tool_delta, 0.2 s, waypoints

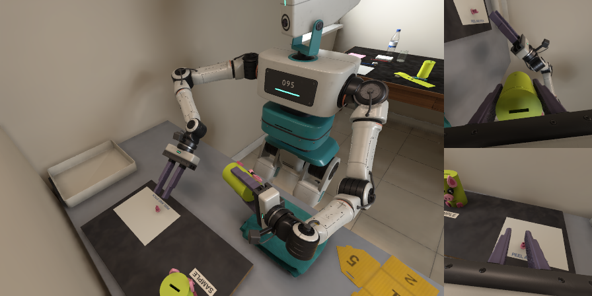R -240 604 521, -48 57 -67, -81 1 59, 31. L 23 516 482, -50 14 85, -12 -99 9, 69. Base. Camera 715, -3 62 78, 100 5 0

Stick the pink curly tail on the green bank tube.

R483518519490499505500 L499503500501500543496 B500500500
